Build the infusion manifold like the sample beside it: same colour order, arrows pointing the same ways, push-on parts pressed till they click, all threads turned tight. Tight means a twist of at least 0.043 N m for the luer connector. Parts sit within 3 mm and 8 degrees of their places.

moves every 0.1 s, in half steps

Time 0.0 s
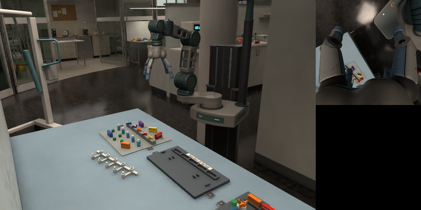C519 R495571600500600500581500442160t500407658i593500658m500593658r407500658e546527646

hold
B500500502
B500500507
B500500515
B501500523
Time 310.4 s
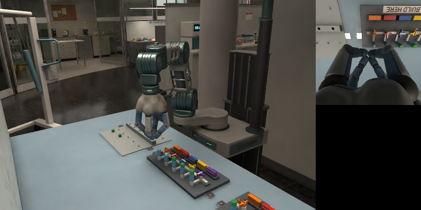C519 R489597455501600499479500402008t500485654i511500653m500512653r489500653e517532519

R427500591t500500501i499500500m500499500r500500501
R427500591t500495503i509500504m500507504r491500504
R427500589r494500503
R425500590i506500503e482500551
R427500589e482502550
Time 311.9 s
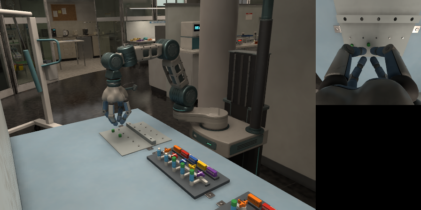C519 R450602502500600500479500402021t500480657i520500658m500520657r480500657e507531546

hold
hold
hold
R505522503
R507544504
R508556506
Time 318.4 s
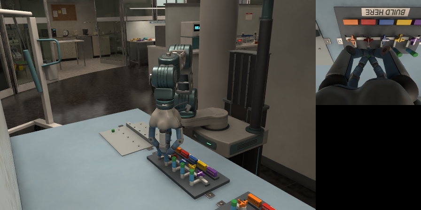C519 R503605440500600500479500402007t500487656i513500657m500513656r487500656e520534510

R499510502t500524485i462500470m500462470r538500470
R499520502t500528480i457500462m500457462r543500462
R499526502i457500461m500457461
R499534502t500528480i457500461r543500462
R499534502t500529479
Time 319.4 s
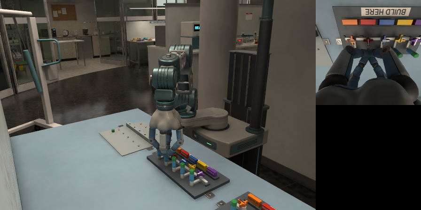C519 R503606440500600499479499402006t500487655i513500656m500513656r487500656e520534510

R499494502
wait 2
Rt500522485i465500473m500465473r535500473
Rt500508496i487500493m500487493r513500493
Rt500499500i501500500m500501500r499500500
Rt500497500i503500500m500503500r497500500
Rt500495499i504500499m500504499r495500499
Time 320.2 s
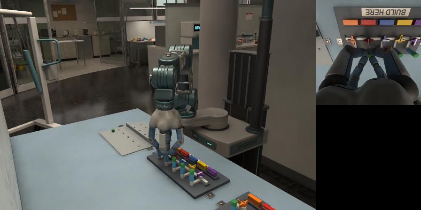C519 R503606440500600500479500402013t500485656i516500657m500517657r484500657e520534510

Rt500492501i508500500m500507500r492500500
Rm500508500
Rm500505501
R500498500r498500501
R500492500
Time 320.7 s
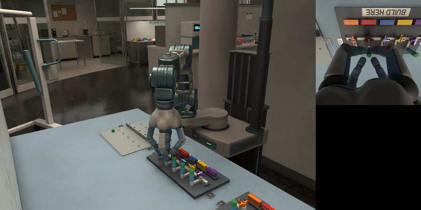C519 R502605440500600500479500402028t500477657i523500657m500524657r477500657e520534510

R498484501
R495472506
R488462514i499500500m500499500
R469464537t500506497i489500495m500488495r512500495
R452474561t500502501i497500500m500497500r503500500
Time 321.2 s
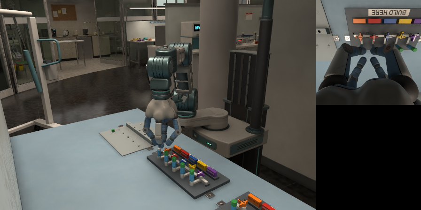C519 R499598443500600500479500402023t500479656i521500656m500521657r479500657e520533513

R435486581t500508496i486500493m500485493r515500493
R427494589t500499502i503500502m500503502r497500502e477494568
R424498592t500506497i491500496m500490495r510500495
R424500594t500495502i507500503m500506503r494500503
R426500592t500497502i506500503m500506503r493500503
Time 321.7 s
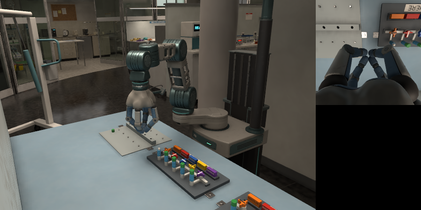C519 R479597469500600500479500402014t500482656i515500655m500514655r486500655e515530530

R424500592r492500504
R422500593t500499501m500504502
R424500592
R426500592
R426500592
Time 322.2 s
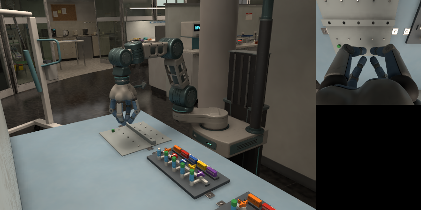C519 R459597493500600500479500402021t500480657i520500657m500520657r480500658e511530542

R424500592
R425502590
R433508581
R444514569
R460518548
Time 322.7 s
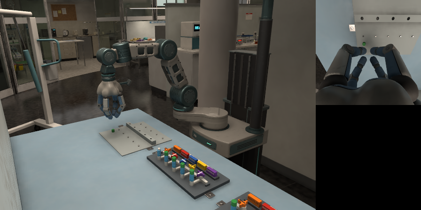C519 R442599514500600500479500402021t500480657i520500657m500520657r480500658e504531550

R477522528
R491518511
R499512502
R500506500
hold
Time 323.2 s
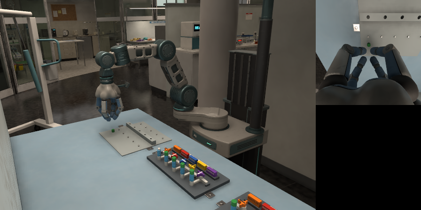C519 R440602516500600500479500402021t500480657i520500657m500520657r480500658e503532551

R500502500
hold
hold
hold
R505520503
R509542503e499506511
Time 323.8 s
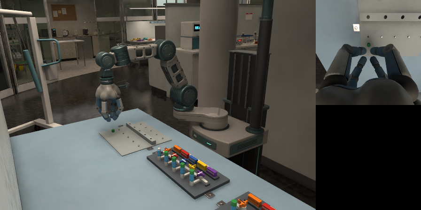C519 R440604516500600500479500402021t500480657i520500657m500520657r480500658e503532551

R507556504
R505556503
R502546501
R500534500
R500522500
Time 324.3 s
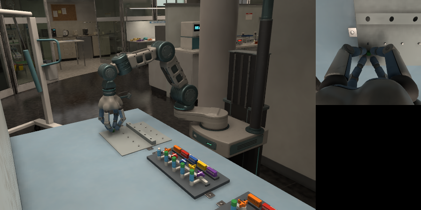C519 R441616517500600500479500402021t500480657i520500657m500520657r480500658e502534552

R500514500t500505500i496500500m500495500r505500500
hold
Rt500505500i496500500m500495500r505500500
Rt500505500i496500500m500495500r505500500
Rt500501500i496500500m500499500r505500500
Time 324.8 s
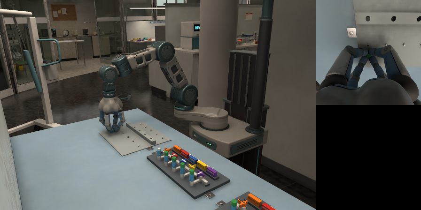C519 R441618517500600500479500402011t500485658i516500657m500515658r485500658e501534552

Rt500501499i499500499m500498499r502500499
Rt500508495i489500494m500487493r512500493
Rt500516491i478500487m500477486r522500486
Rt500520488i472500481m500470480r528500480
Rt500519489m500471481r527500482
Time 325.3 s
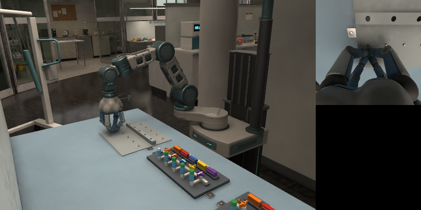C519 R441618517500600500479500402008t500487656i514500657m500514657r488500657e501534552

Ri473500482
hold
hold
R500492500
R500482500
R500468500
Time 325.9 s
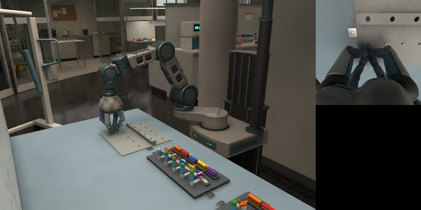C519 R441616517500600500479500402007t500487656i514500656m500513657r488500657e502534552

R501456498
R507438489
R518428478
R538432453
R556448431
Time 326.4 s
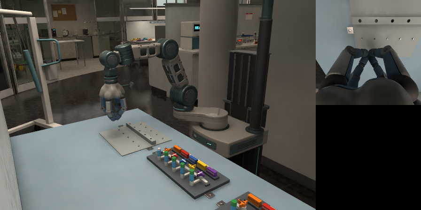C519 R447600510500600500479500402007t500487656i514500656m500513657r488500657e506531551

R568472414
R571490411
R573498409
R574500408
R574500408
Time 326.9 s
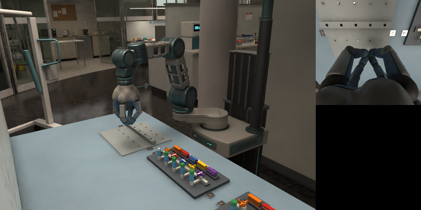C519 R466597487500600500479500402007t500487656i514500656m500513657r488500657e513529542

R573500411
R573500411
R573500411
R573502411e507510448
R571502411
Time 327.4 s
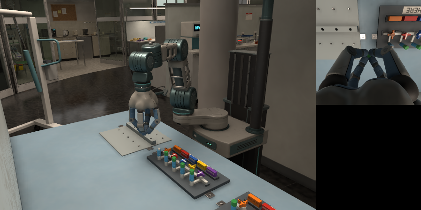C519 R485597463500600500479500402007t500487656i514500656m500513657r488500657e516530529

R564502422
R554502431t500517490
R538504453
R524508470
R512508486
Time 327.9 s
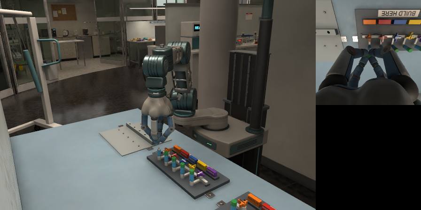C519 R496598450500600500479500402007t500487656i514500656m500513657r488500657e519532518

R505508494
hold
R498502501
hold
hold
R498516501
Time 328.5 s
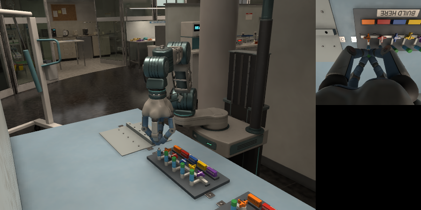C519 R496600449500600500479500402007t500487656i514500656m500513657r488500657e519532518

R498532501
R500532500
R500520500
hold
hold
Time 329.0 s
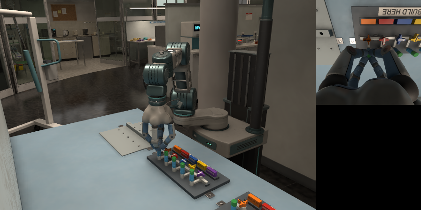C519 R496605449500600500479500402007t500487656i514500656m500513657r488500657e518533517

hold
hold
R500510500t500521487i468500477m501467475r531500477
R500522500t500529480i458500464m501457462r542500464
R500526500t500530479i457500462m501456460r543500462
R500534500i457500462m501456460
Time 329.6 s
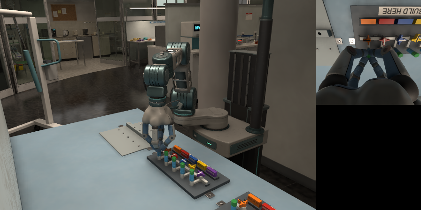C519 R496607449500600499479499402006t500487656i514500656m500513656r488500656e518533518

R500536500t500530477r543500460
R500532500
R500524500
R500512500
R500504500
